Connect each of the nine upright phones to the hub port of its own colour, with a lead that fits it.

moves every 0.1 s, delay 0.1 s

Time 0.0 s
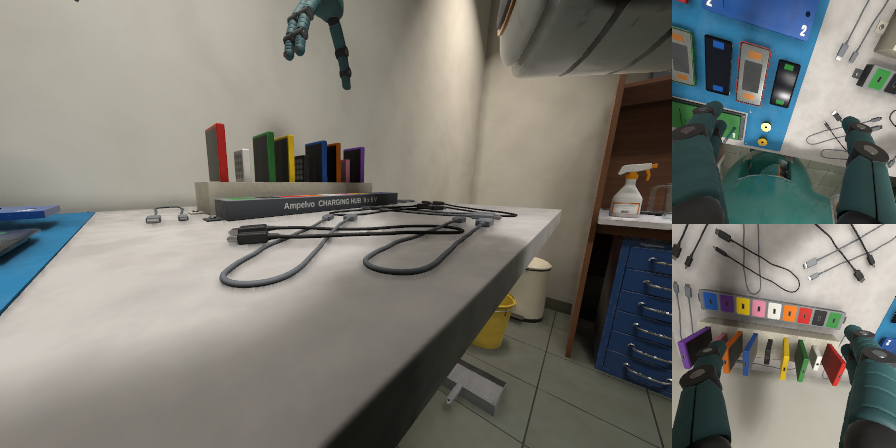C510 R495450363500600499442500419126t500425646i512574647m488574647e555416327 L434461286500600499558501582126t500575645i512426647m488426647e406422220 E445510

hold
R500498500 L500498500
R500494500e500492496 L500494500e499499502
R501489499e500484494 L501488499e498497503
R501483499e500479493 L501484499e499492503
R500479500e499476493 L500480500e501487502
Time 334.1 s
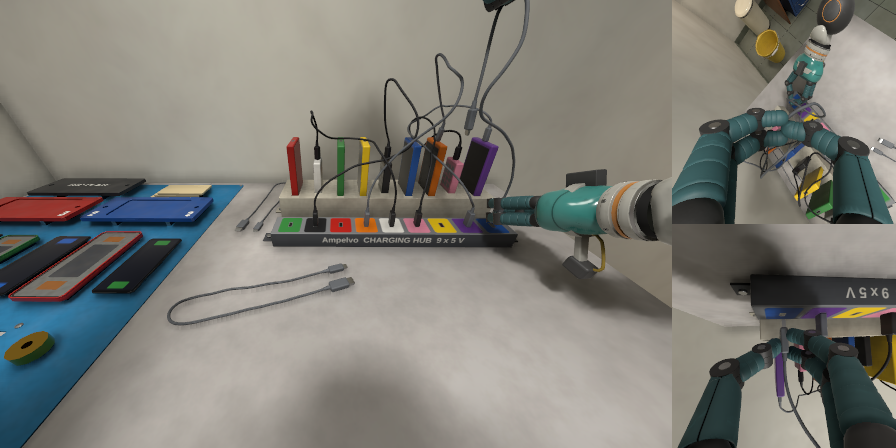C533 R571550334487548587401501485001t500491644i512510646m488508647e629483243 L545486327558582499437544436000t500506630i512496631m488497630e451454286 E500533

R500504500t500532478m500469481
R500503500
R500505500
R500505500
hold
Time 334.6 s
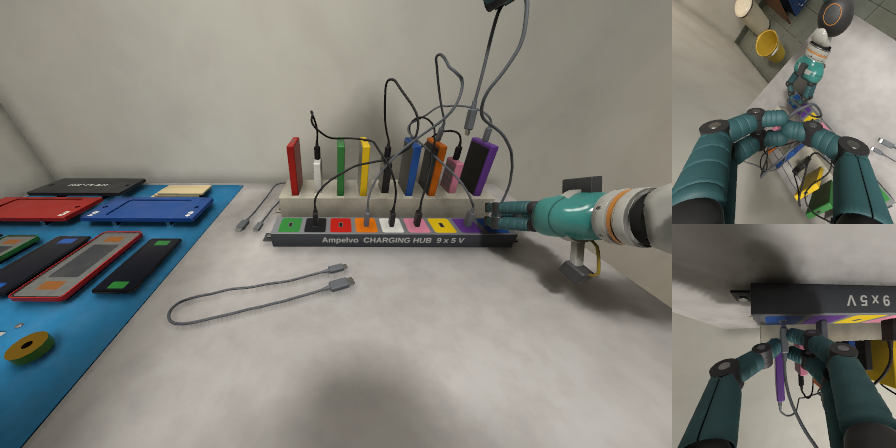C533 R570552334487548587401501485001t500491644i512510646m488508647e629484244 L545485327558582499437544436000t500506630i512496631m488497630e451454286 E500533

hold
hold
hold
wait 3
R500506500
R501510500
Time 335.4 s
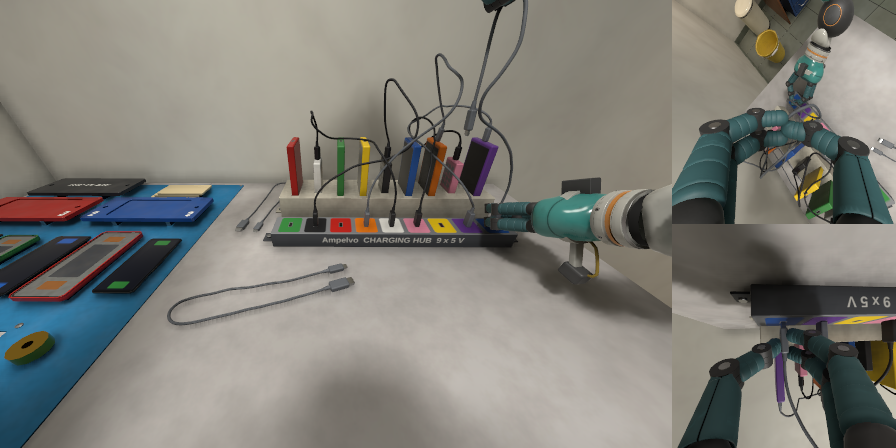C533 R571552334487548587401501485001t500491644i512510646m488508647e629484244 L545486327558582499437544436000t500506630i512496631m488497630e451454286 E500533

R501513500
R501514499
R501511499
R501510500t500533477m500471483
R500505500
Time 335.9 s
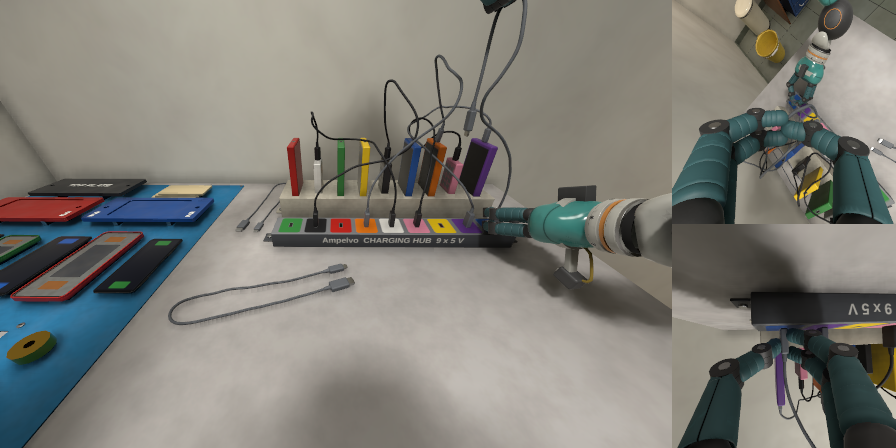C533 R571554334487547587401501485001t500491644i512510646m488508647e628486244 L545486327558582499437544436000t500506630i512496631m488497630e451454286 E500533

R500501499
R500500500
hold
hold
hold
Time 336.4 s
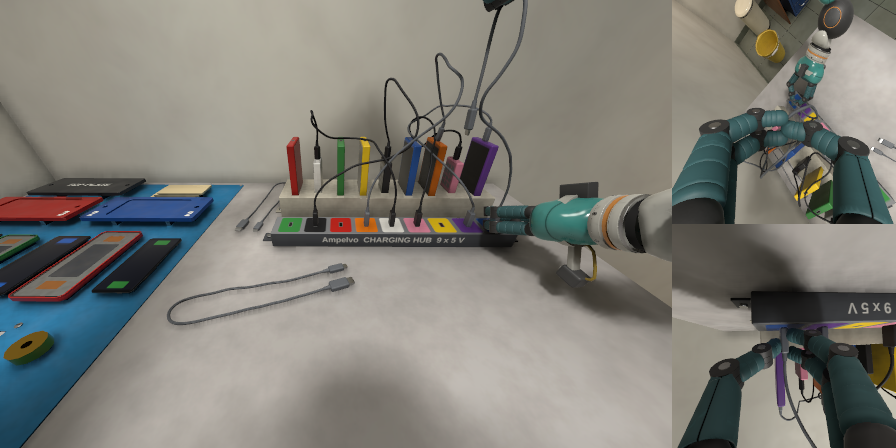C533 R571554334487548587401500485001t500491644i512510646m488508647e628485244 L545485327558582499437544436000t500506630i512496631m488497630e451454286 E500533

hold
Rt500526484i500479489m500477488
Rt500509496i500492497m500492497
Rt500499500i500501500m500501500
Rt500498500i500502500m500502500
Rt500497500i500503500m500503500
R500501500t500497500i500504500m500504500
Rt500493500i500506500m500508499
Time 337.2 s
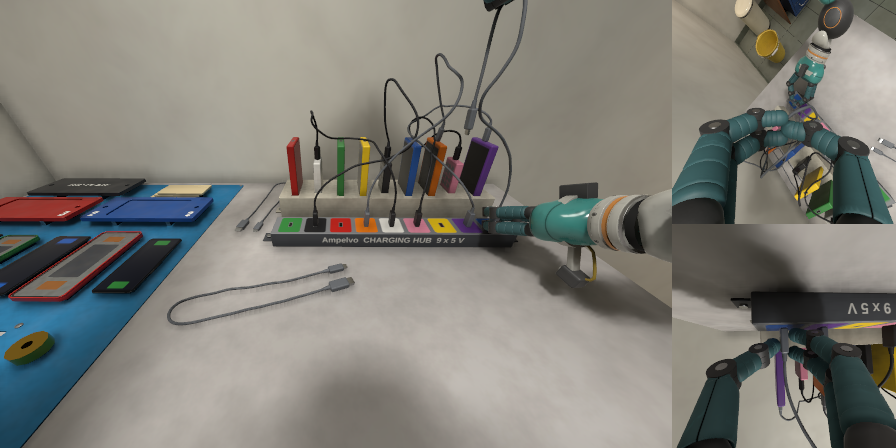C533 R571554334487548587401500485008t500487645i512513646m488512647e628485244 L545485327558582500437544436000t500506630i512496631m488497630e451454286 E500533

Rt500495500i500506500m500506499
Rt500497501i500506501
Ri500505501
hold
hold
R500500499t500499500
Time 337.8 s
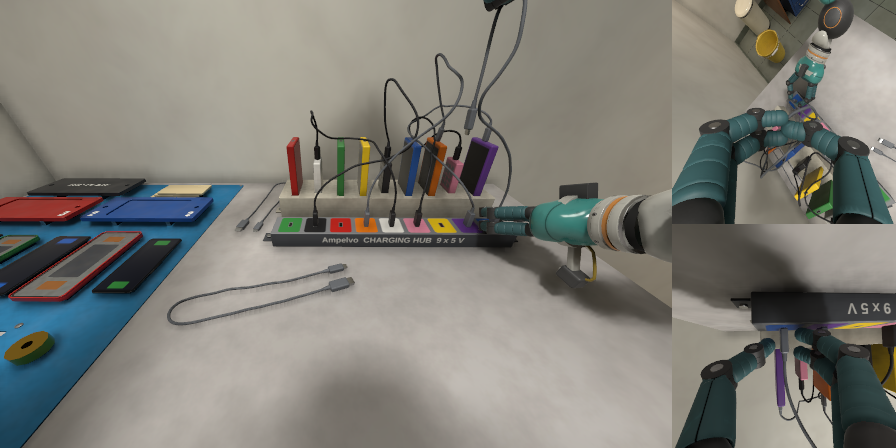C533 R571554334487548587401500485020t500482646i512520646m488518646e628485244 L545485327558582499437544436000t500506630i512496631m488497630e451454286 E500533

R501496494
R501490487
R500480477i500497500
R497471470
R491464471500502501500
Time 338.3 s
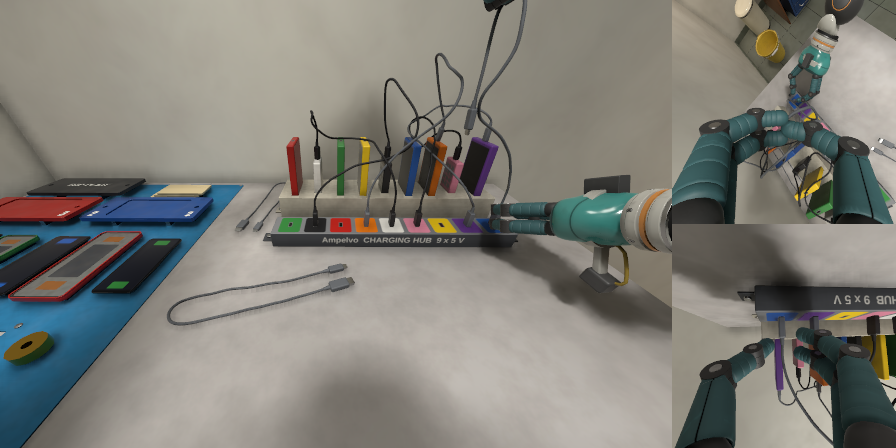C533 R571547326487548587401500485021t500481646i512520647m488518646e631482241 L545485327558582499437544436000t500506630i512496631m488497630e451454286 E500533

R483460475499504502500e503477498
R476458481496509506500i500499500
R474460486494513510500
R478472490495512509500
R486482495497508506500
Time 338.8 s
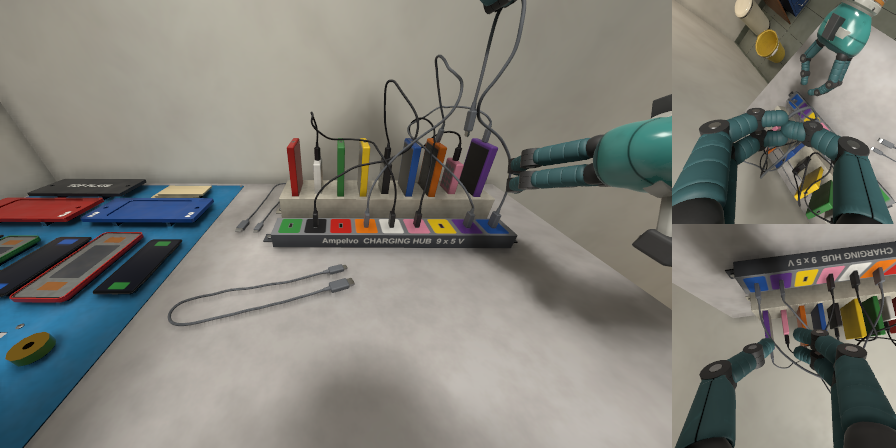C533 R560527315495552585401490500020t500481646i512518647m488518646e631472241 L545486327558582499437544436000t500506630i512496631m488497630e451454286 E500533

R490487497498506504500
R490488497498506504500e493509512
R489487498498506504500e493526508
R488488498498506504500e490550504
R490485498499507504500e482570500
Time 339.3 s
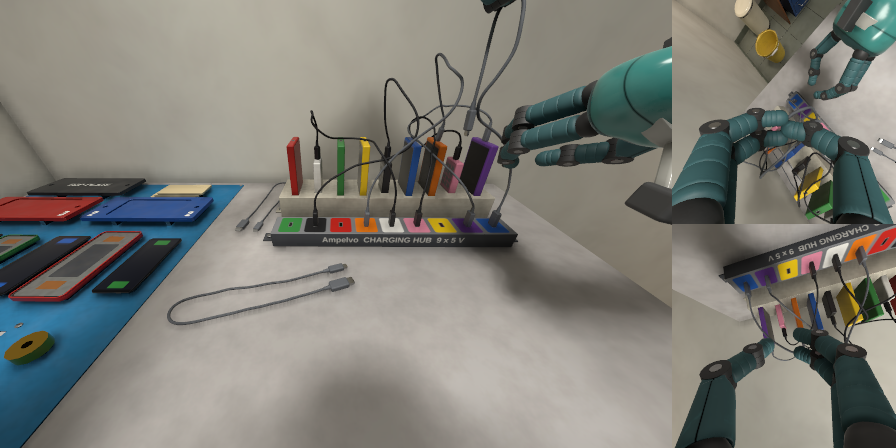C533 R554519314501556583402482513020t500481646i512518647m488518646e627477248 L545486327558582499437544436000t500506630i512496631m488497630e451454286 E500533

R489482496498511506500e467575508
R486477496497514508500e456552524
R481474496497515509500e455521537
R481474499498513508500e468485541
R484475501499512507500e486446539
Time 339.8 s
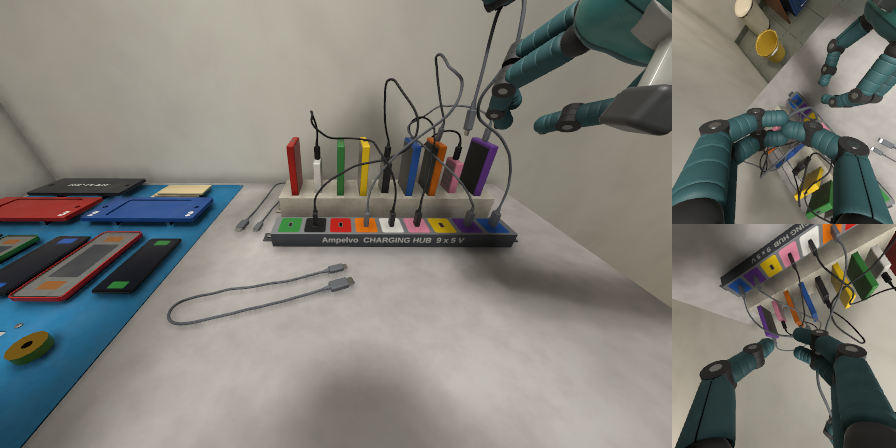C533 R546508311510561579411471534020t500481646i512518647m488518646e610504257 L545486327558582499437544436000t500506630i512496631m488497630e451454286 E500533

R488477501499512506500e494427534
R491478502499512506500e492432525
R492482503498511506500e490451516
R494484504499508505500e491467510
R497491503e495484504
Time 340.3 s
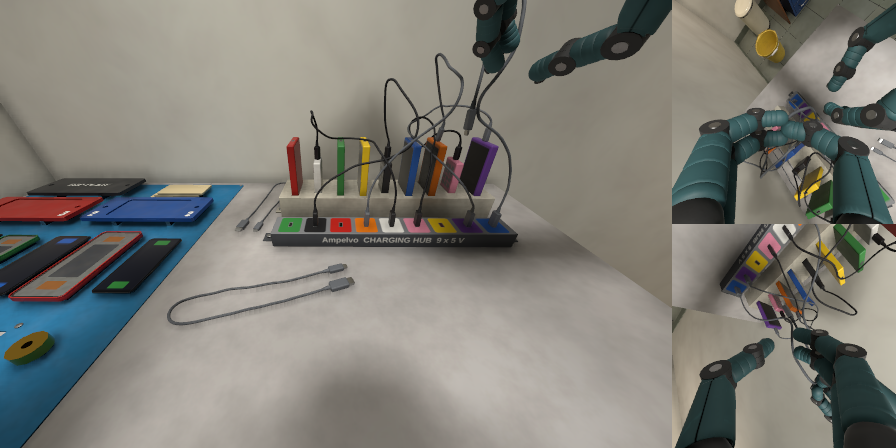C533 R541497312520564575423463552020t500481646i512518647m488518646e604475273 L545485327558582500437544436000t500506630i512496631m488497630e451454286 E500533

Re499496501
R500499500500500500500
hold
hold
hold
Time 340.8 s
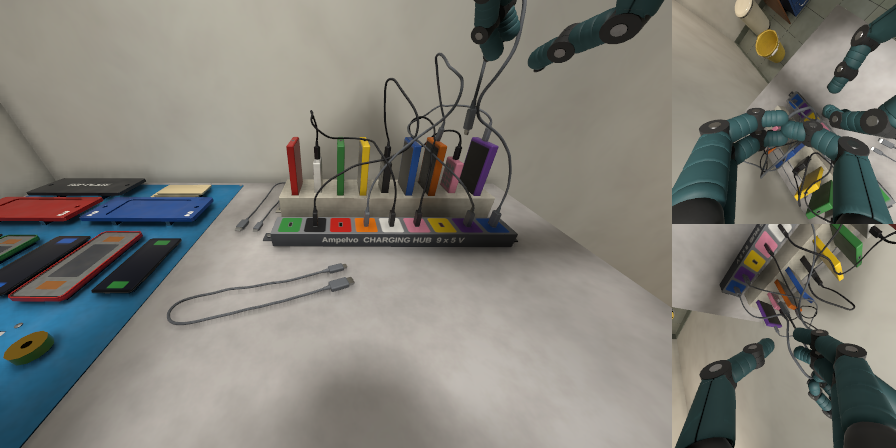C533 R541495313520564574425462554020t500481646i512518647m488518646e603470274 L545485327558582499437544436000t500506630i512496631m488497630e451454286 E500533

hold
R500506502499498500500t500494500i500506500m500506500
R500512505498496500500e509497494
R501519511497493500500e515494490
R502523517495491501500e517499487
R503526522494490501500
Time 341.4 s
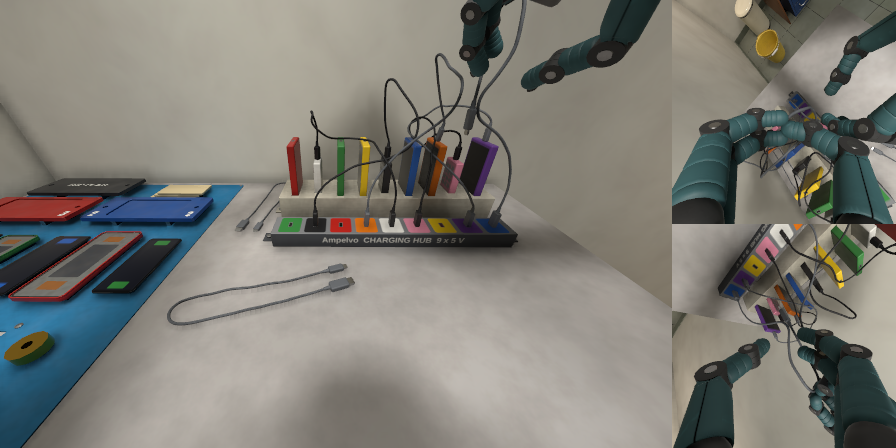C533 R541500315516566573422463550031t500475646i512523647m488523646e606470272 L545485327558582500437544436000t500506630i512496631m488497630e451454286 E500533

R502522524495489501500
R501515520497491501500
R501507515498494500500
R501503508499497500500
hold
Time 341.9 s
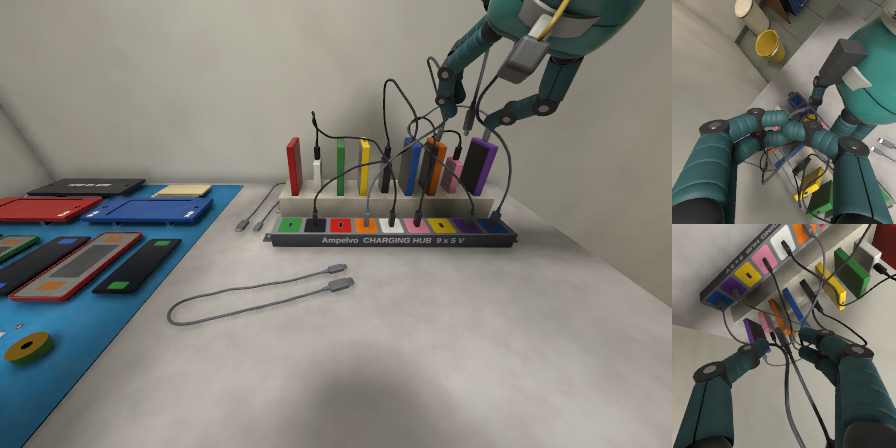C533 R541510326504572570415466540032t500475646i512524647m488524646e612472267 L545486327558582499437544436000t500506630i512496631m488497630e451454286 E500533

hold
hold
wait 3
R499499499t500505500i500495500m500496500
R499498498
Rt500505500i500495500m500496500
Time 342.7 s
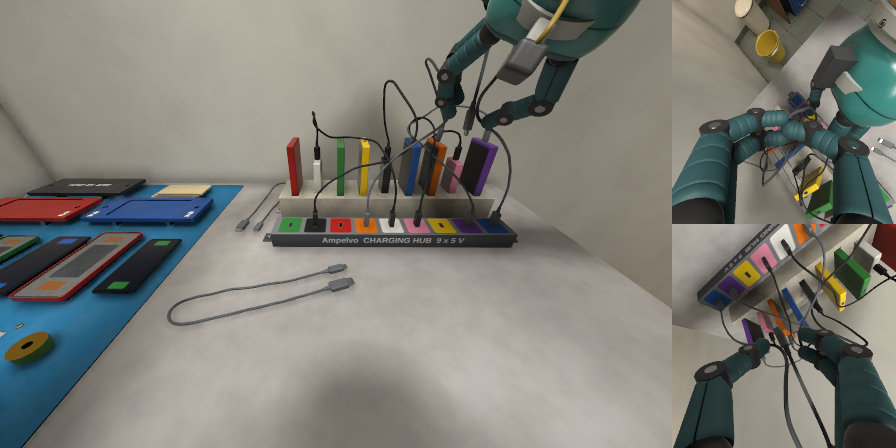C533 R541510326503572569415466539028t500477646i512522647m488522646e612472267 L545486327558582499437544436000t500506630i512496631m488497630e451454286 E500533

R500499499t500505500i500494500m500496500
Rt500505500i500495500m500496500
Rt500505500i500494500m500496500
Rt500505500i500494500m500496500
Rt500505500i500494500m500496500
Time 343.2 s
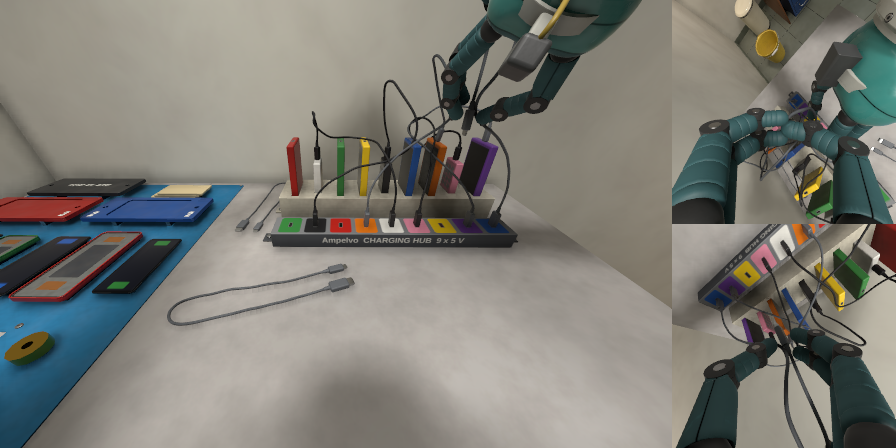C533 R541510326503572569415466539013t500485646i512514647m488516646e612472267 L545486327558582499437544436000t500506630i512496631m488497630e451454286 E500533

Rt500505500i500494500m500496500
Rt500505500i500494500m500496501
Rt500506500i500494500m500496501
Rt500501499i500499499m500495500
Rt500500499m500494499
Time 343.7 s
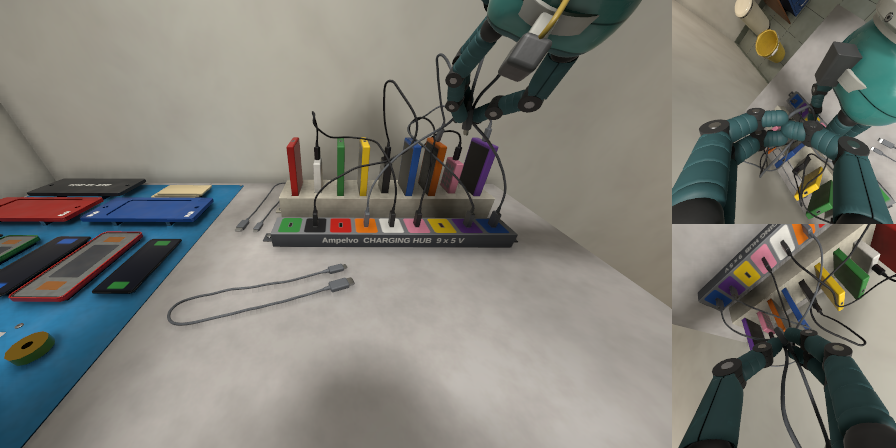C533 R541510326503572569415466539002t500490646i512509648m488511647e612472267 L545486327558582499437544436000t500506630i512496631m488497630e451454286 E500533

Rm500494499
Rm500494499
Rm500495500
Rt500508497i500494498m500496498
Rt500518491i500486494m500489494
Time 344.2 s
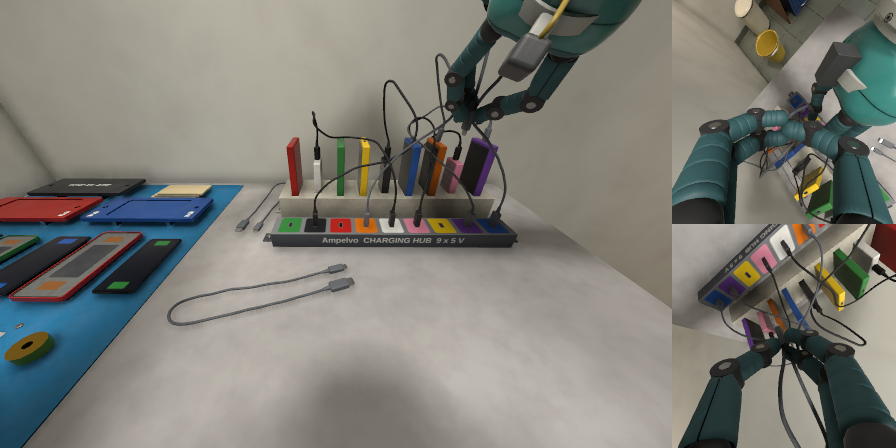C533 R541510326503572569415466539001t500489646i512509647m488504647e612472267 L545486327558582499437544436000t500506630i512496631m488497630e451454286 E500533

Rt500524486i500481490m500484490
Rt500522487m500486492
Ri500481491
Rt500520489m500492496
hold
hold
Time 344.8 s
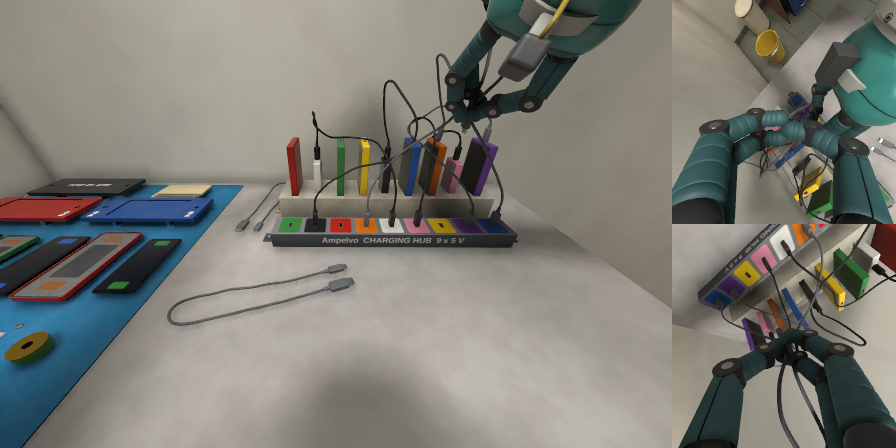C533 R541510326503572569415466539000t500493644i512508647m488497642e612472267 L545486327558582499437544436000t500506630i512496631m488497630e451454286 E500533

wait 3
Lt500496496i500503497m500502498
Lt500504498i500495499m500494499
Lt500510500i500489500m500488500
Lt500511501i500488501m500487501
Rt500515492i500484493m500496498 Li500492501m500492501
Rt500512494i500487494m500498499 Lt500505500
Lt500503500
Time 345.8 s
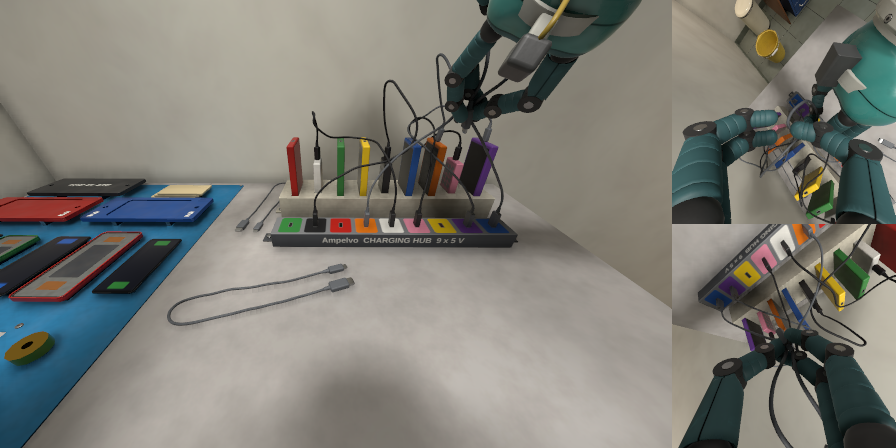C533 R541510326503572569415466539000t500494644i512508647m488496642e612472267 L545486327558582499437544436014t500516629i512485631m488485630e451454286 E500533

hold
Lt500501501
L499500500
L493494500t500500501
R500500501 L485488499
R499500505 L470480498502502501500t500499500
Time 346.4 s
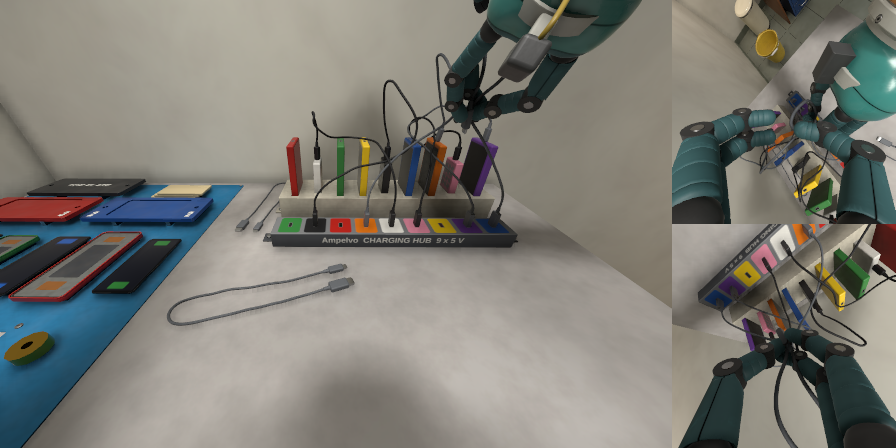C533 R541510326503572569415466539000t500493644i512509647m488497642e612472267 L543484327558582500437544436017t500519630i512484631m488485631e450454286 E500533

R498501511499500501500 L456476497503505502500
R496501520499501502500 L445479495508512504500e456489497
R495502529498501503500 L439486493512519506500e453491495
R495502537498501504500 L436492492515526508500e454495493
R494503543498501505500 L436496491517530509500e456498491
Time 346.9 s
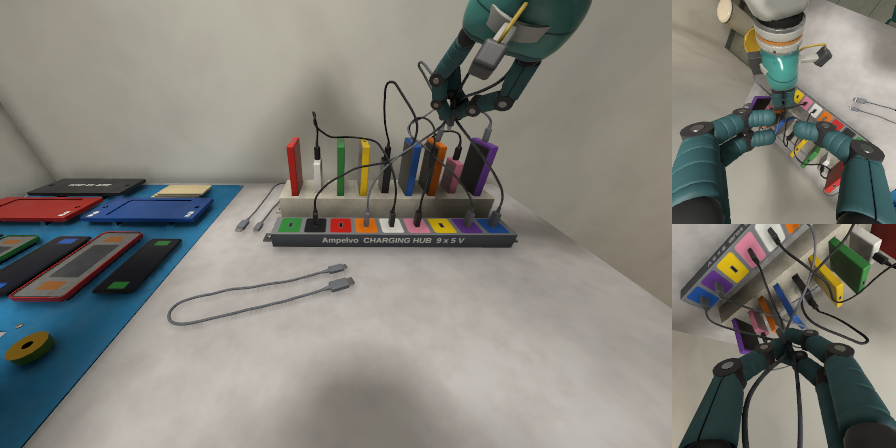C533 R540510336502574568416464541000t500493644i512509647m488497642e609473269 L516474325552585500423547458017t500518630i512484631m488484631e430449285 E500533

R495504544498501505500 L435498490517532509500e458499488
R496507542498501504500t500514493i500485494m500496499 L435499490516533510500e460500486
R496510535t500517490i500483492m500494497 L435500490515533510500e463500484
R496512527t500521488i500480491m500492496 L435503491514533510500e464502483
R496508518t500525485i500478489m500490494 L437500491512533509500e467500482
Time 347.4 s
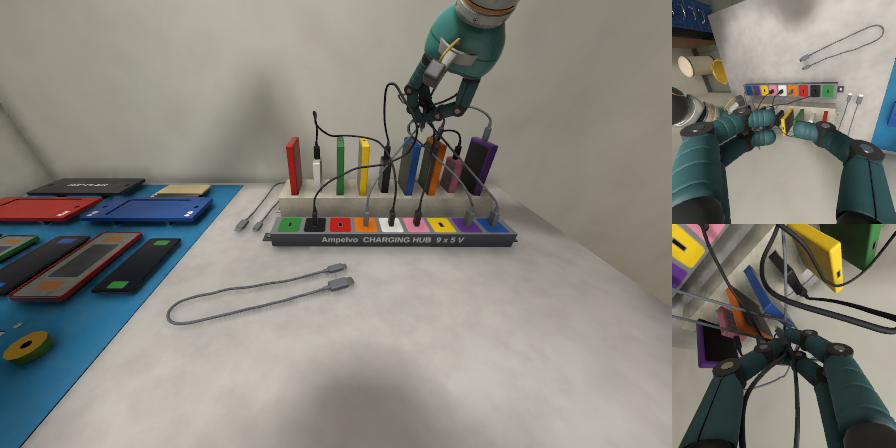C533 R538516357499577564419461545000t500492645i512507647m488495642e600476275 L481474320537593500410536523017t500518630i512484631m488484631e407449279 E500533

R496508510501499501500t500528482i500477487m500489493 L442502491510531509500e471501483
R496503505t500531480i500475486m500487492 L455502493507524507500
L469501496505516505500
Rt500530480m500489493 L484502499502509503500
hold
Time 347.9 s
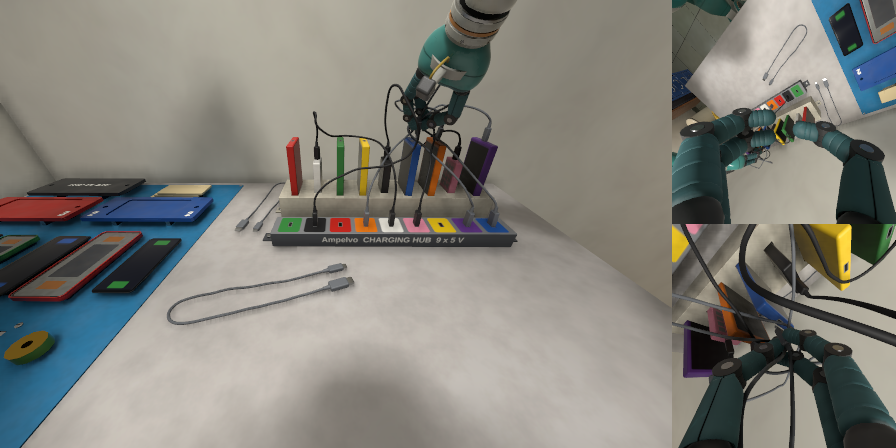C533 R538519360499577564420461545000t500492645i512506647m488493641e598478276 L457474316526597500426520564017t500518630i512484631m488484631e392450270 E500533

hold
hold
R496498501
hold
hold
